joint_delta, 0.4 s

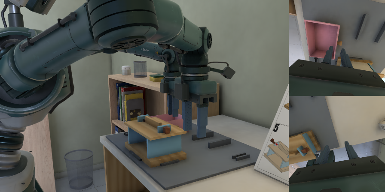R joints 122 57 -121 110 -74 81 42, 426 -270 143, -1 1 -100, 10 -100 -1, 50. L joints 103 19 -110 79 -74 78 60, 520 75 97, -1 0 -100, 7 -100 0, 26. Torso joints 427. Base. Camera 122 -857 347, 29 94 -18, 95 -30 -4

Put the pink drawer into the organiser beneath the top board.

R498509504495497508444500 L494497494490496491535500
